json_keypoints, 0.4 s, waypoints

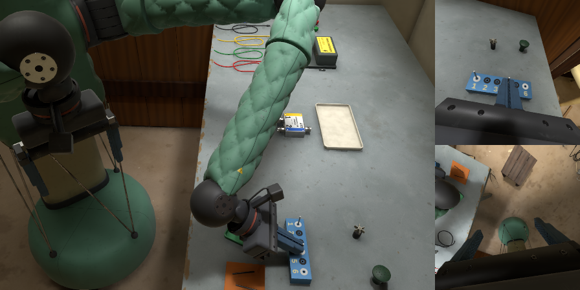R 640 -39 282, 0 0 -100, 0 -100 0, 110. L 852 268 42, 53 61 -60, 75 -66 0, 2. Camera 1074 -87 713, -58 41 -70, 58 81 0
{"right": {"points": [639.8, -39.0, 402.0, 639.6, 25.7, 281.9, 639.5, -104.3, 282.2]}, "left": {"points": [788.4, 195.3, 113.2, 860.0, 260.7, 41.7, 843.3, 275.3, 41.7]}}

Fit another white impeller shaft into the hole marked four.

{"right": {"points": [640.4, -38.9, 401.6, 640.2, 25.9, 281.5, 640.1, -104.1, 281.8]}, "left": {"points": [789.3, 195.3, 112.5, 863.2, 257.9, 40.1, 841.1, 277.2, 40.1]}}
